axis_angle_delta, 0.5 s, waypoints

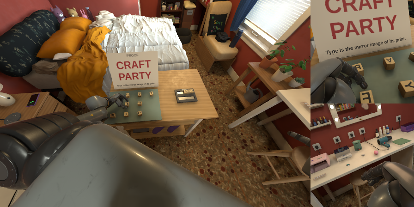R 420 -409 1080, 76 -4 -65, -10 -99 -6, 96, tips 17 -13 122, 29 106 123, 6 107 125, -18 107 121. L 361 397 832, 24 -46 -85, -81 -58 9, 23, tips 17 -19 123, 26 -73 125, 6 -44 75, -13 -40 67. Base. Head 27 58. Camera 112 32 1449, 48 25 -84, 46 -89 0

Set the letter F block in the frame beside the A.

right position: 0.0 0.0 0.0
left position: 0.1 -0.1 -0.1; rotation: -0.73 -0.57 0.38 0.1; gripper: 1.5; thumb: 0.0 -0.5 0.0; index: -0.1 0.6 0.0; middle: 0.0 0.0 0.0; ring: 0.0 0.0 0.0
base: 0.0 0.0 0.0
